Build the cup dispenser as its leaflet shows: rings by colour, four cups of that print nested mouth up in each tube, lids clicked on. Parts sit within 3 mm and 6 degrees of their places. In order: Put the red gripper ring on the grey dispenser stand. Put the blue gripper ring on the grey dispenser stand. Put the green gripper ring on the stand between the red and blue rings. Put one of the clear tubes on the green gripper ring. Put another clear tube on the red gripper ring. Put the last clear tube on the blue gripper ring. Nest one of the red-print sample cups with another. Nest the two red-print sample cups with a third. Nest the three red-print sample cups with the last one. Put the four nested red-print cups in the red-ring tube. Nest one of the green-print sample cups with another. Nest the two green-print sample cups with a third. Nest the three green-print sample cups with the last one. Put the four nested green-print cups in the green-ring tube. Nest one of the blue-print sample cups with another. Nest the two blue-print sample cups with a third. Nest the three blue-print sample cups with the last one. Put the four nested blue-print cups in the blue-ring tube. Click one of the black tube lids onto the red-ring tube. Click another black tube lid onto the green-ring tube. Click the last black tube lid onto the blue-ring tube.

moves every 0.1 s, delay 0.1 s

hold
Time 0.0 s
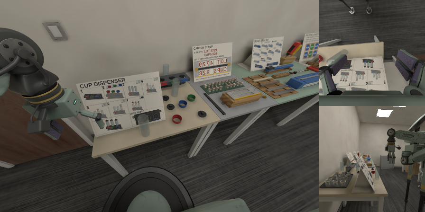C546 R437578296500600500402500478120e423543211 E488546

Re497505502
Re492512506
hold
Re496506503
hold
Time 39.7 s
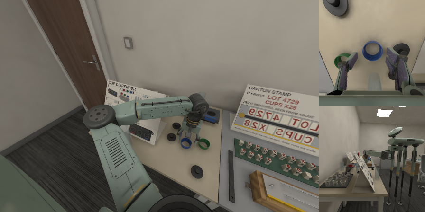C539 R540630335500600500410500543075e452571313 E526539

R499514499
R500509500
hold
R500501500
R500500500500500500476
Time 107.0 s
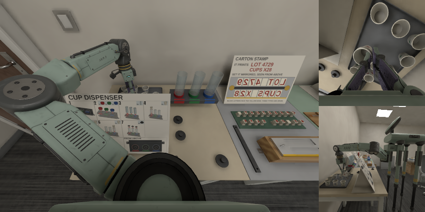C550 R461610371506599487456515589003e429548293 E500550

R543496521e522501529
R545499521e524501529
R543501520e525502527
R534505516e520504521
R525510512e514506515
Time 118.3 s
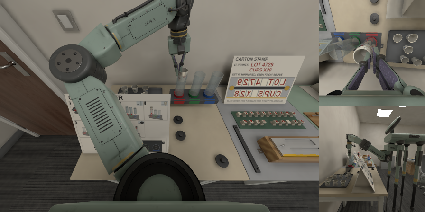C550 R524573367513599500401513499005e450540312 E500550

hold
hold
hold
hold
hold
R494496499e497495494
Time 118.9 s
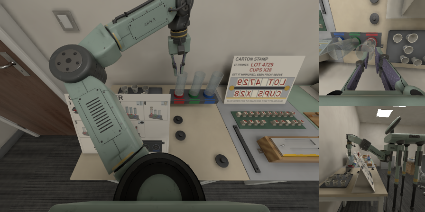C550 R524573367513599500401513499017e450540312 E500550

R487493498500499500500
R479497497
R474506497500499500500
R473518497500498500500
R474527496
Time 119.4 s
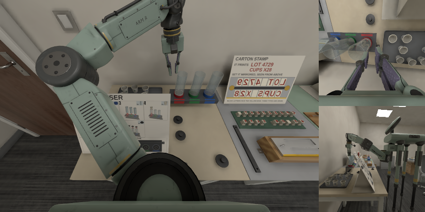C550 R516572366513599500401513498017e445540307 E500550

R474534496500499499500e476518485
R472539496500498499500e475521483
R471540496e477522483
R470541496499499500500e479522483
R471540497500498500500e480524483
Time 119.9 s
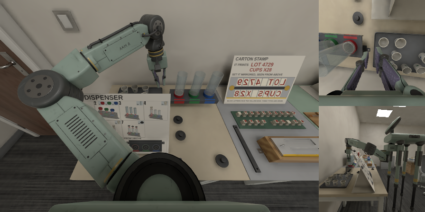C550 R501591364514599501401514495017e432551299 E500550

R473540497e482523483
R480536497500499500500e487519487
R487530498e492515492
R492522499
R496514500
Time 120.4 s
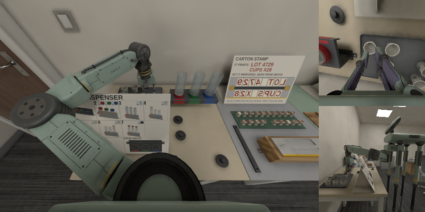C550 R489611362515599501401515493017e424562291 E500550

hold
R499502500
hold
hold
hold
Re501491499
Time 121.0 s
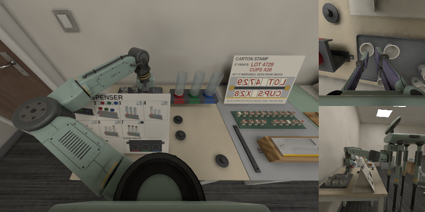C550 R488615362515599501401515493017e423564291 E500550

Re503475496
Re505464493
Re508461493
R501500500e510462493
Re513463494
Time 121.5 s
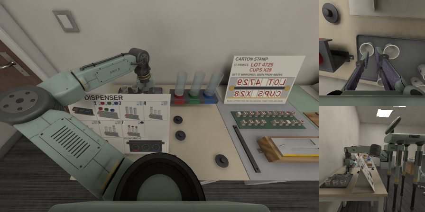C550 R488615362514599501401514493017e426551288 E500550

Re514465495
Re516466496
Re518468497
Re515476497
hold
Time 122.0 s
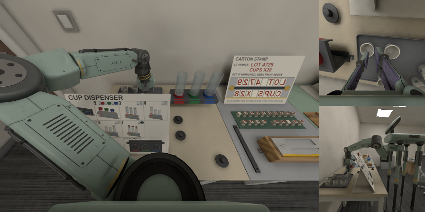C550 R488615362514599501401514493017e434532286 E500550

hold
hold
R499507499e494509502
R499515499499499499500e489519504
R500520500e487525506
